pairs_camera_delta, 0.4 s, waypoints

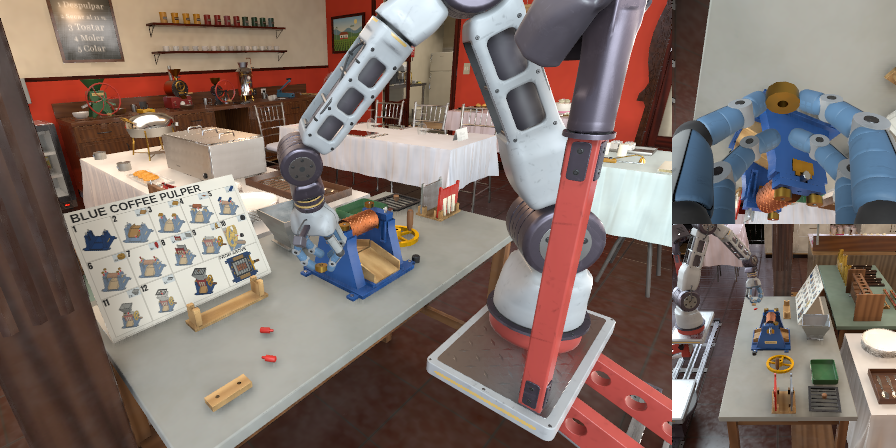R -27 76 854, 15 76 63, -96 -5 28, 22, tips 18 -20 146, 18 18 146, -18 11 144, -18 -11 144. Base. Camera 550, -3 -92 -38

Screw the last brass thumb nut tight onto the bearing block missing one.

position x=+53 y=-76 z=+75 rotation rx=-2.0 ry=-27.7 rz=-7.7 grip=-15 thumb thumb_x=+0 thumb_y=+8 thumb_z=-3 index index_x=+0 index_y=-12 index_z=-4 middle middle_x=+0 middle_y=-4 middle_z=-1 ring ring_x=+0 ring_y=+4 ring_z=-2 | base forward=+0 left=+0 turn_left=+0.0
